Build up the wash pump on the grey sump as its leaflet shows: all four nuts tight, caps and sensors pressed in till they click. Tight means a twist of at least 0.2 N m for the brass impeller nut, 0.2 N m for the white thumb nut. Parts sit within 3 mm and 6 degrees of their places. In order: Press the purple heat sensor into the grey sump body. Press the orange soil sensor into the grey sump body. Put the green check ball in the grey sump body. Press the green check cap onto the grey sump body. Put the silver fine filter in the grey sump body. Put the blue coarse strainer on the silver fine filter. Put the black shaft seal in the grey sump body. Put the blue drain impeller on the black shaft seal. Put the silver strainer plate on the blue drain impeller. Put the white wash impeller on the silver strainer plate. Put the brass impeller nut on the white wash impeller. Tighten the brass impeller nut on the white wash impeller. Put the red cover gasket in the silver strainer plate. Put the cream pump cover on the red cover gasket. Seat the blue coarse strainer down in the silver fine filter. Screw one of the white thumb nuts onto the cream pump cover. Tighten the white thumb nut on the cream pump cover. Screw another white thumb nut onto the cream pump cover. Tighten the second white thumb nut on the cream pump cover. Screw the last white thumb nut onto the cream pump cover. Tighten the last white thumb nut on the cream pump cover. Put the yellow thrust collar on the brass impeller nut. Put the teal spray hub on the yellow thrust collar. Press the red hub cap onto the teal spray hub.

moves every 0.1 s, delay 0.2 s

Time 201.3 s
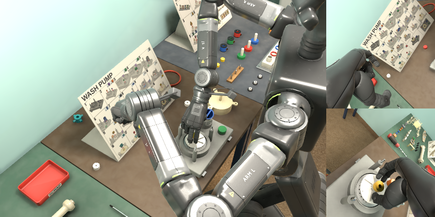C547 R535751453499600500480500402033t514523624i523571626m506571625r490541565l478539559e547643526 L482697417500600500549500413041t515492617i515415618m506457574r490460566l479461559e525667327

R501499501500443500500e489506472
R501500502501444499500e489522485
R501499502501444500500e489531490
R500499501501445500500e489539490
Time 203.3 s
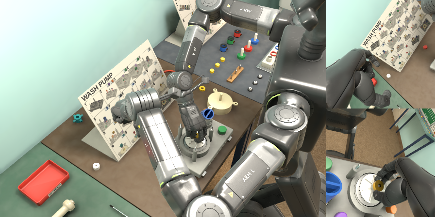C547 R534751453500600500533500405019t514529624i524563626m506563625r491540561l479540555e548660534 L482697418500600500549500413041t515492617i515415618m506457574r490460566l479461559e525667327

R503499499499543500500t504512496l500501498e490435445
R502498500500535500500r499501498l500501498e493455451
R501499501501529500500e496480471
R501499501501525500500e497494485
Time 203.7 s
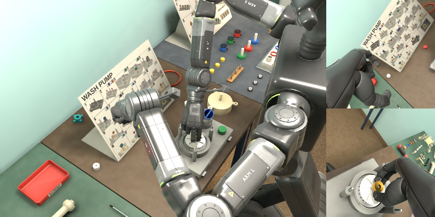C547 R534751453500600499472499404019t513528624i524561626m506561624r490540558l479541552e546638520 L481697417500600500549500413041t515492617i515415618m506457574r490460566l479461559e525667327

R502499501500524501500m500498499r500501499l500501499
R502499500500530501500t504514497e496504492
R501499499500542500500e494518501
R501499499500552500500t504514497m500497499r500502499e492540512
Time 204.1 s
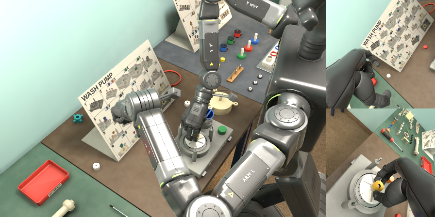C547 R534751453499600499439499421019t514528624i524561626m506562624r490541557l478542551e545637516 L482697418500600500549500413041t515492617i515415618m506457574r490460566l479461559e525667328

R502499499500556500500e491562517
R502499500500557499500e494580516
R502499499500556499500e499593505
R502500499501556499500
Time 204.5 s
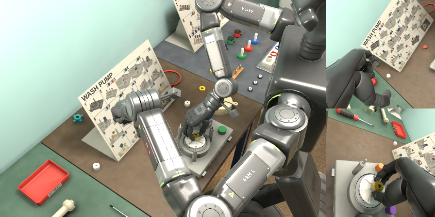C547 R534751454499600499401499484019t514528624i524561626m506562625r490543556l478542551e542659522 L482697418500600500549500413041t515492617i515415618m506457574r490460566l479461559e525667327

R501499499501556499500
R501499499500557499500t505513496i498492497e505558469
R501499499500557500500e500532467
R501500499500545500500t503507499i499496499m500498500e494503470
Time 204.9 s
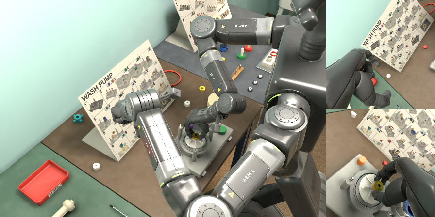C547 R534751454500600500419500559019t514528624i524562626m506562625r490543556l478542551e543687514 L482697417500600500549500413041t515492617i515415618m506457574r490460566l479461559e525667327

R500499499500525500500t499500500i500499500m500499500
R501499499499497499500t499499500i500501500m500501500e500500500
R501500499499469499500t500498500i500501500m500502500e506507519
R501500500499450500500t500498500i500502500m500502500e508500531
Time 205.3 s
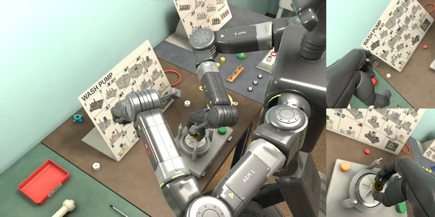C547 R534751454500600500446500584021t514527624i525563626m506563625r490543556l478542551e541688508 L482697417500600500549500413041t515492617i515415618m506457574r490460566l479461559e525667328

R501500500500444501500t500497500i500502500m500502500
R501499500500443501500t500495500i500508500m500507500r500499504l501498502e503463535
R501499500500443500500t501497500i499507499m500506500l500499503e503449534
R501499500500443500500i499504499r500498507l501498506
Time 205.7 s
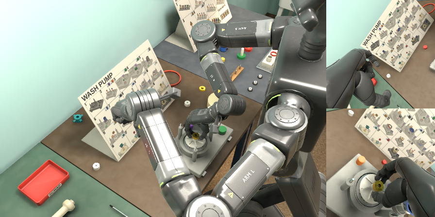C547 R534751453500600500404500526028t514524624i524567626m506567625r490543557l478542551e544682521 L482697418500600500549500413041t515492617i515415618m506457574r490460566l479461559e525667328

R501499500499443500500l500499504e513454535
R501499501499443500500r500501503
R501498501499443500500r500500502l500500502e510451514
R500498501499443500500r500500502
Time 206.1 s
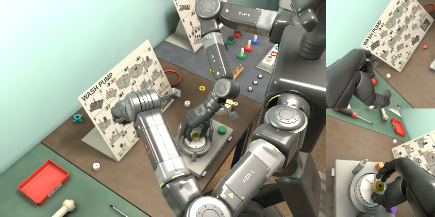C547 R535751453500600501414500450034t515522624i524571625m506571625r490541563l478540557e548664534 L482697417500600500549500413041t515492617i515415618m506457574r490460566l479461559e525667328

R500498500499443500500r500499502l500500502
R500499500499444499500
R500498500500444499500
R500498500500444500500l501499501e488481454
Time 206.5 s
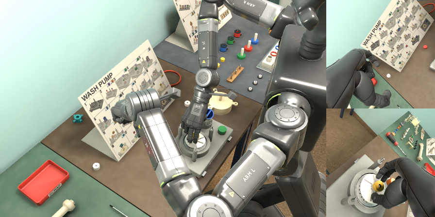C547 R535751453499600500475500403034t515522624i523571625m506571625r490541565l478540559e547644528 L482697417500600500549500413041t515492617i515415618m506457574r490460566l479461559e525667327

R501498500499443500500e489503469
R502499502500443499500e489520483
R501499502501444500500e489530490
R500500501501445500500e489538491
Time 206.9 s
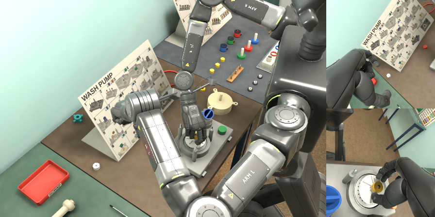C547 R535751453500600498553499415034t515522624i523571625m506571625r490540566l479539560e543643515 L482697417500600500549500413041t515492617i515415618m506457574r490460566l479461559e525667328

R500500500501444500500e489544487
R500499499501456500500t500505500i500496500m500495500e493536490
R500499499501476500500
Rt500505500i500496500m500495500e499511499
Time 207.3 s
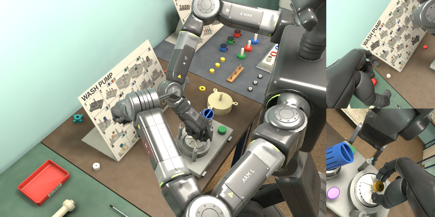C547 R535751454500600499596500473032t515523624i523570625m506570625r490540566l479539560e539658511 L482697417500600500549500413041t515492617i515415618m506457574r490460566l479461559e525667328

Rt500505500i500496500m500495500
Rt500504500i500496500m500495500
Rt500499500i500496500m500495500
Ri500496500m500500499
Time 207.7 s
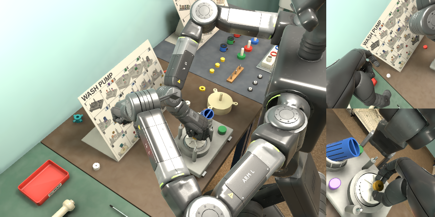C547 R534751454500600500598500478022t515528625i524565625m506564626r490540566l479539560e539661511 L482697418500600500549500413041t515492617i515415618m506457574r490460566l479461559e525667328

R501499500500512501500t500506499i500499500m500498499e503507514
R501500501500533501500t501512497i499498499m500496498r500500498l500501498e511515538
R501500501499549500500i499497498m500495498r500500497l500500497
R501499502499555500500i499495498l501500497e520506549
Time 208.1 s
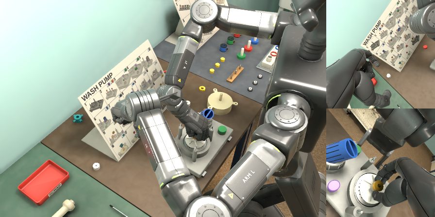C547 R534751453499600500591501460020t514529625i524564626m506563625r490540565l479539559e540663518 L482697417500600500549501413041t515492617i515415618m506457574r490460566l479461559e525667328

R502499501500556500500t502511497i499494498m500494498r500500497l501500497
R502499500499557500500t502511497i499493498r500500497
R502498500499554500500t503512497m500493498l500500498
R502499499499549500500r500500497l500500498
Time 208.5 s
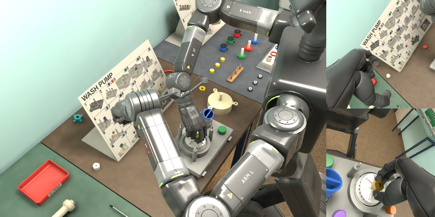C547 R534751453499600501537501407019t514529624i524564625m506563625r490540561l479539555e548660534 L482697418500600500549501413041t515492617i515415618m506457574r490460566l479461559e525668328

R503498498499544499500l500500498
R502498499499537499500t503514497i499495499r500501497l500501498e491452450
R502499500500531500500e495475470
R502499501501527501500t505516496i500497499m499496498r499501498l500501499
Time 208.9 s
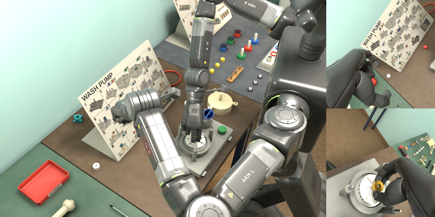C547 R534751453501600499475499403019t513527625i523562624m507561625r491540558l479540553e546639520 L481697417500600500549500413041t515492617i515415618m506457574r490460566l479461559e525668328

R502500502501525501500e497497488
R502499500500530500500e496504493
R501499499500542500500t505515496i499496499m500495498r500502499l500501499e494518501
R501499499500551500500e492537509
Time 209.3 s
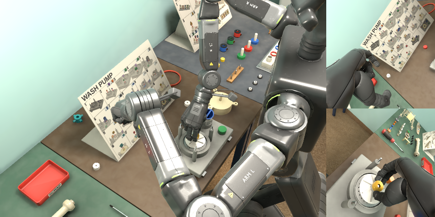C547 R534751453500600499440499420019t513528625i524562624m506561625r490541557l479541552e545637516 L482697418500600500549500413041t515492617i515415618m506457574r490460566l479461559e525667328

R502499499501555500500e491559516
R502499499501556500500e494579513
R502499499501557499500e499594506
R502500500501557499500t507516496e501585489
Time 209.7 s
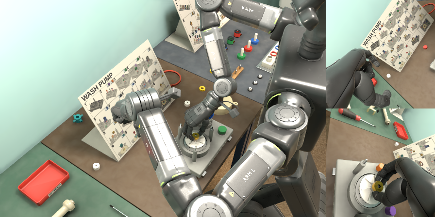C547 R534751454499600499402499482019t513528625i523562625m506561625r490543556l478542551e542659522 L482697418500600500549500413041t515492617i515415618m506457574r490460566l479461559e525667327

R502499499501557499500
R501499498501556500500e503556467
R501499498500557500500e498530464
R501500499500547500500t503508498i500497499m500497499e493502468
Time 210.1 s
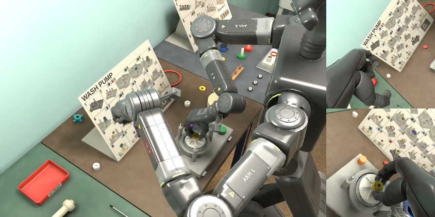C547 R534751454500600499418501557019t515529625i524563625m506562625r490543556l478542551e543688515 L482697417500600500549500413041t515492617i515415618m506457574r490460566l479461559e525667327

R500499499501526500500t499500500i500499500m500499500
R500500500501499500500t500498500i499500500m500500499e499498497
R501500500500470500500t500498500i500501500m500501500e505505517
R501500500499452500500t501498500i500502500m500501500e507499530
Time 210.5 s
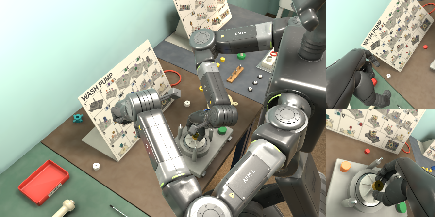C547 R534751454500600500446500584021t514528625i524564625m506563625r490543556l478542551e541688508 L482697417500600500549501413041t515492617i515415618m506457574r490460566l479461559e525667328

R502499500500445500500t500497500i500503500m500502500
R501499500500444501500t500495500i500506500m500507500r500499502l500499501
R501499500500443501500t500496500i500504500r500498506l501498505e504454535
R501499501500443500500t500498500i500503500r500499505l500499504e508450536
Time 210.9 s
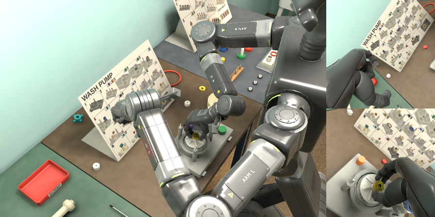C547 R534751453500600500404500528028t514524625i524568625m506566625r490543556l478541551e543683521 L482697418500600500549500413041t515492617i515415618m506457574r490460566l479461559e525667328

R501499501500444500500r500499503l500499503e511451533
R501499501499444500500r500500502l500500502
R502499501499443500500t501501500r500500502e511453517
R501498501499443500500r500500502l501500502
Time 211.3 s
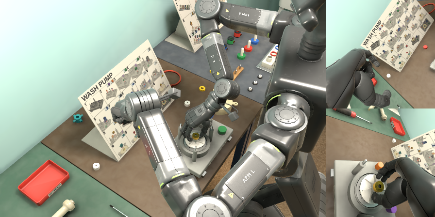C547 R534752453500600501413500451034t514522625i524570625m506571625r490541562l478540556e547664534 L482697417500600500549500413041t515492617i515415618m506457574r490460566l479461559e525668328

R500498501500444500500r500500502
R500499500500444499500r500500502l500500502
R500499500500444499500r500500502
R500498501499444499500e488480455
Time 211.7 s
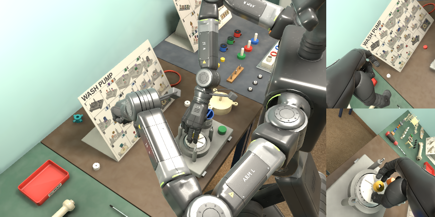C547 R535751453499600500474500404033t515523625i524570625m506571625r490541564l479540558e547645528 L482697417500600500549500413041t515492617i515415618m506457574r490460566l479461559e525667327

R500498501499445500500r500499501l501499501e489501469
R501499502500445500500e489518482
R501500502501444500500e489529489
R501500501501444500500e489538491
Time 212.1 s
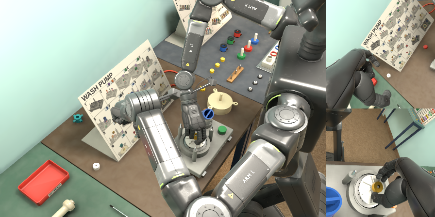C547 R535751453499600498550499414033t515523625i524570625m506571625r490540566l479539560e543642515 L482697417500600500549500413041t515492617i515415618m506457574r490460566l479461559e525667328

R500500500501443500500e490542489
R500500499501454500500t500506500i500496500m501495500e492538488
R500499499501474501500e496523493
Rt500506500i500496500m500495500
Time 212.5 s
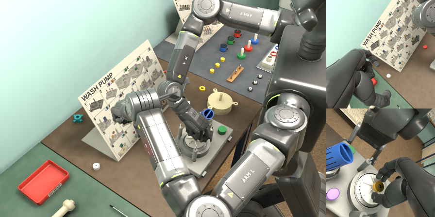C547 R535751454500600499596499471031t515524625i524570625m506570625r490540566l479539560e539658511 L482697417500600500549500413041t515492617i515415618m506457574r490460566l479461559e525667328

Rt500505500i500496500m500495500
Rt500500499i500496500m500495500
Ri500496500m500495500
Rt500504499i500501500m500499499
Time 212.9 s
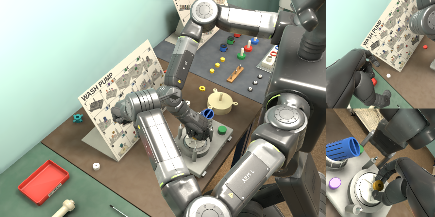C547 R534751454500600500598500478021t515528625i524565625m507564626r490540566l479539560e539660511 L482697418500600500549500413041t515492617i515415618m506457574r490460566l479461559e525667328

R501499500500510500500t500510498i500499499m500498498r500500499l500501499e503510513 Le501499499
R500499501500531500500t501515497i499497499m500496498r500500497l500500497e510521537
R501500502500548500500t501515496i499494498m499494498 Le501503499
R502499502499555500500r500500497l501500497e521508551
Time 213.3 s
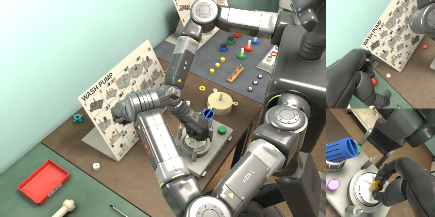C547 R534751453500600500592500462020t514529624i524565625m507563625r490540565l479539558e540663517 L481697417500600500549500413041t515492617i515415618m506457574r490460566l479461559e525667328

R503499501499556500500i499493498r500500497l501501497
R502499500499557500500t503513497r500500497
R502499500500555500500t504513497r500500497l500500498
R503499499500550500500r500500497l500500498
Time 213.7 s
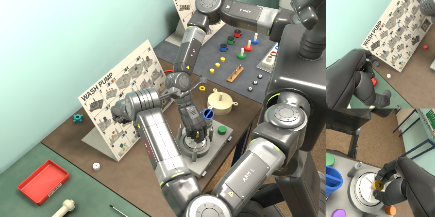C547 R534751454500600500539500408018t513530624i524564625m506563625r490540561l479540555e548661534 L482697418500600500549500413041t515492617i515415618m506457574r490460566l479461559e525667327

R503499498499545499500
R502498499498537500500e492451449
R502499500499531500500t505515496i499496499m500497499r499501498l500501499e496475467
R502500501501526501500e498492485
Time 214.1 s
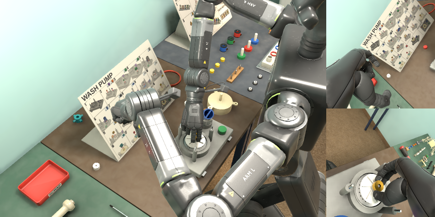C547 R534751453501600499477499403019t513528625i524562625m506561625r491540558l479540553e546639521 L481697417500600500549500413041t515492617i515415618m506457574r490460566l479461559e525667327

R502499501501524501500
R501499500501526500500r500502499l500501499e497501490
R501499499500538500500e495513498
R501499499500550500500e493532509 L501499500
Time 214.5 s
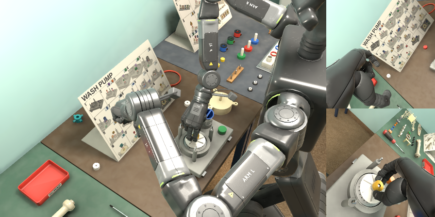C547 R534751454500600499444499417019t514529625i523563625m505562625r490541557l478541552e545637516 L482697418500600500549500413041t515492617i515415618m506457574r490460566l479461559e525667328

R501499499500555500500e492555515
R501499499501556500500e493576516
R501499499501556500500e497590509
R501499500501557499500e501589493
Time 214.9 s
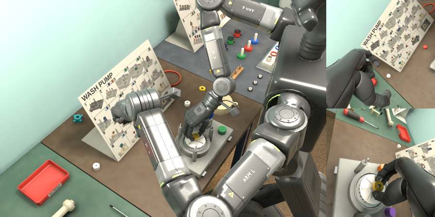C547 R534751453500600498403499476019t513528625i523563625m505561625r490542556l478542551e542657522 L482697418500600500549500413041t515492617i515415618m506457574r490460566l479461559e525668328

R501499500501557499500t506516496
R501500499501556500500e504562468
R501499499501556500500e500537464
R501499499501552500500t503511497i499496499m500497499e493506465
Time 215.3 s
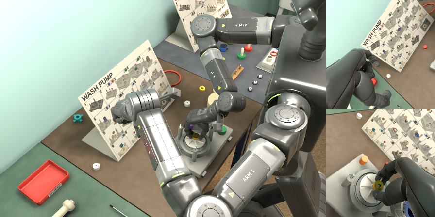C547 R535751454500600499415501552019t514529625i523564625m505562625r490542556l478542551e543687516 L482697417500600500549500413041t515492617i515415618m506457574r490460566l479461559e525667327

R500499500501534500500t501502500i500498500m500499500e491490475
R500500500501509500500t499498500i500499500m500500499
R500500501500478500500t500498500i500501500m500501500e504504512
R500499501500456500500t500498500i500502500m500502500e509507528
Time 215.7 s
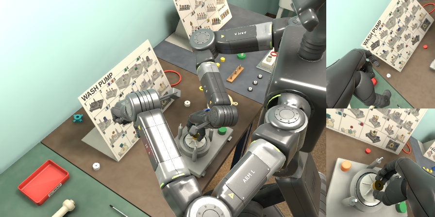C547 R535751453500600500448500586020t514529625i524565625m505563625r490542556l478542551e541688507 L482697417500600500549500413041t515492617i515415618m506457574r490460566l479461559e525668328

R501499501500445501500t500497500i500503500m500502500
R501499501500444501500t500493500i500506500m500506500r500499502l500499501
R501499500500442501500t501495500i500504500r500499504l500499503e502453536
R501499500500443500500m501504500l500499503e506450535
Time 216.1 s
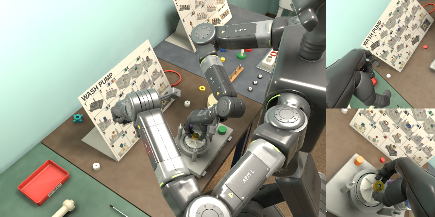C547 R534751453500600500406500534028t514525625i524568625m505567625r490542556l478541551e543684520 L482697418500600500549500413041t515492617i515415618m506457574r490460566l479461559e524667328

R501499501500443500500t501500499r500499506l501498506e511452534
R501499501499444500500r500499505l500500503e513454531
R501499502499443500500t500501500r500499505l500500503
R501498501500443500500r500500502l500500502
